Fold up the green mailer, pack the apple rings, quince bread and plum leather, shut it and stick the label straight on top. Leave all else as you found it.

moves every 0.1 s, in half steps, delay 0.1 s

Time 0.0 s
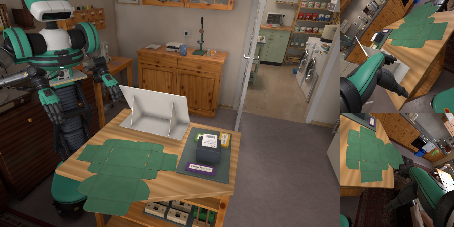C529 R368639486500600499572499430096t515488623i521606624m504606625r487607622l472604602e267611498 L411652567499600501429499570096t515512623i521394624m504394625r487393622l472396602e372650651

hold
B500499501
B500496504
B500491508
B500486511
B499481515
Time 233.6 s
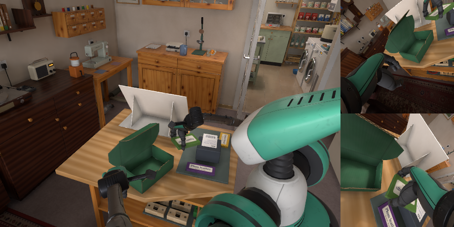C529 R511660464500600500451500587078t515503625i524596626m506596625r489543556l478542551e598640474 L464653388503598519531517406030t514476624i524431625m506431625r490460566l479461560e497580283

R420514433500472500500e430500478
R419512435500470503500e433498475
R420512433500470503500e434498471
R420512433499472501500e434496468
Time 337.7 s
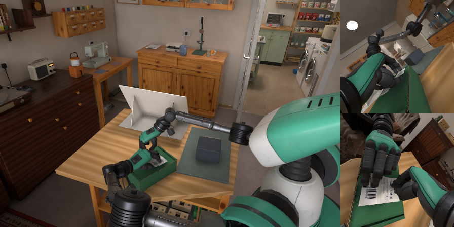C529 R479674462499600500403499475000t514544620i525548625m503547624r490541560l478540555e583642461 L488672444552566554445574462013t515468624i523440626m506440626r490460566l479461559e479625344

L480502484
L474498478
Ri500502501m500504502 L469494474t501501500
R500512503501500499500i500501501 L462478467
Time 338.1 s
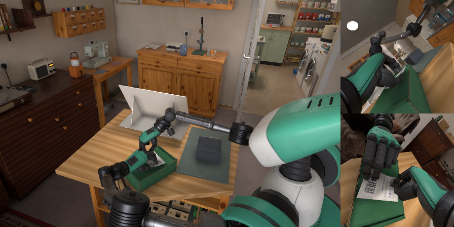C529 R479674462499600500403499475000t514543620i526550625m503548624r490541560l478540555e583642461 L484672440552566554445574462014t515469625i523440626m506440626r490460566l479461559e478625342

Ri499500501 L456464462t500498500
L453456462t500497500e495484462
Ri499500500 L455458463
L465470473500500500500
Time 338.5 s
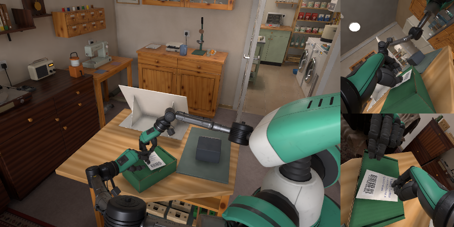C529 R479674462500600500403500475000t514541621i524549625m504549624r490541560l478540555e583642461 L475663431552566554445574461012t515467625i523440626m506440626r490460566l479461559e477622335

L478482482
R500512503t499500500m500503502 L490492493
hold
Ri499500500
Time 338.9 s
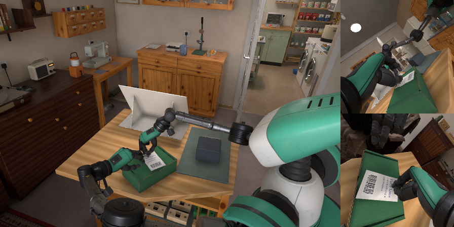C529 R479674462500600500403500475000t513541621i524548625m504548624r490541560l478540555e583642461 L472660429552566554445574462011t515466625i523440626m506440626r490460566l479461559e476621333

hold
hold
hold
hold
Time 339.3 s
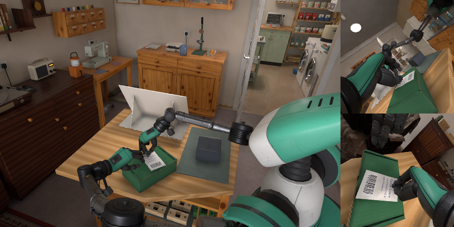C529 R479674462500600500403500475000t513541621i523548625m504548624r490541560l478540555e583642461 L472660429552566554445574462011t515466625i523440626m506440626r490460566l479461559e476621333

L497504503
hold
hold
hold
